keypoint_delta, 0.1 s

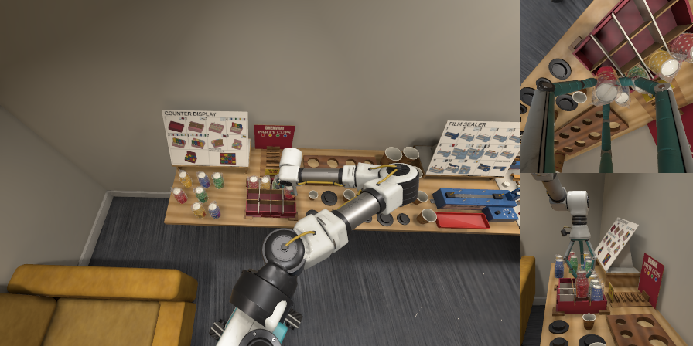R 143 1061 533, 9 99 9, -32 -5 94, 40, tips 0 -26 198, 23 14 199, -24 13 199. Base. Head -59 60. Camera 1212, 0 86 50, 100 0 0

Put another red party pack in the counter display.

R500504501496499514506501486t500508498i488493496m512494496 B500500500
